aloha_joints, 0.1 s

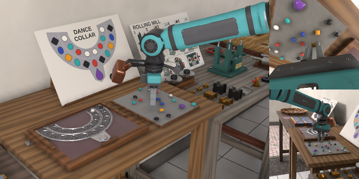R joints -6 7 102 0 71 -20, 708 71 864, 0 0 -100, -45 89 0, 14. Camera 255 1126 1450, 40 -81 -43, -89 -45 1
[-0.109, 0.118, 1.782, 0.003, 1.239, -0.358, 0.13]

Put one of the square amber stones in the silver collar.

[-0.120, 0.124, 1.758, 0.003, 1.257, -0.346, 0.00]
